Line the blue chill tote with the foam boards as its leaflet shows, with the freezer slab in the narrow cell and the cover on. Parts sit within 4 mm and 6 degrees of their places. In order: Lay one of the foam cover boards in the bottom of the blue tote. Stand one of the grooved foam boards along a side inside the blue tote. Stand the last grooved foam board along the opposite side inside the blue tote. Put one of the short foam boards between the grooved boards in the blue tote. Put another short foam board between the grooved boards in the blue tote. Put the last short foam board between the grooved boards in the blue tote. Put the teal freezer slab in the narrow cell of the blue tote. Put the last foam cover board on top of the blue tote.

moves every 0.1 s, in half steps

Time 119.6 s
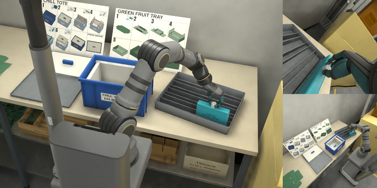C540 R584731512500600500589500454012t516529605i520555604m503554603e515646469

R500432500
R500404500
R500378500
R500362500
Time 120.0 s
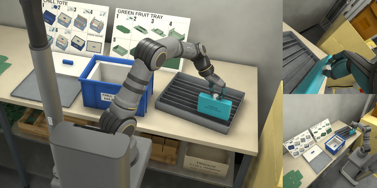C540 R584718512501600500589500454012t515529605i520555604m503554603e512643466

R496358502500496500500
R476370509499484502500
R451390519499468502500
R423418530499452502500
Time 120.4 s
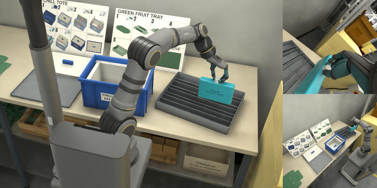C540 R581697513500600500592500460012t515529605i520555604m503554603e506639461

R405444536500440500500
R395462542500432500500
R392470542499430502500
R391472544499428502500
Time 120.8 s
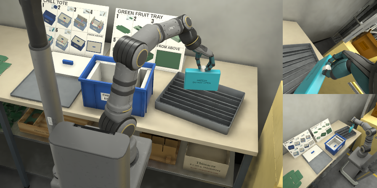C540 R565689520500600500600500495012t515529605i520555604m503554603e496634453

R390474543499430502500
R391476541501430503500
R390478543501430503500
R391480544501428503500
